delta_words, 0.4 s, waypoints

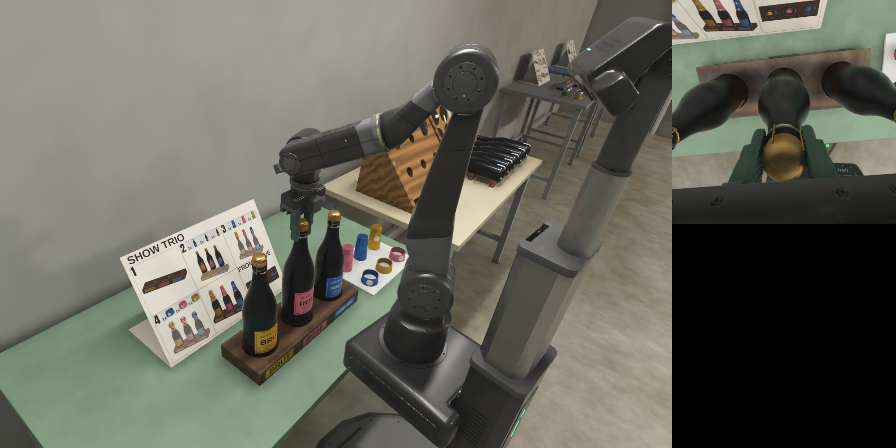R -35 570 881, -1 100 0, 62 0 79, 34. Base. Camera 1609, 5 52 85, 100 -9 0

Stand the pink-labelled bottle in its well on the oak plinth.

R down 22 tipright 1 close 34 B500500500
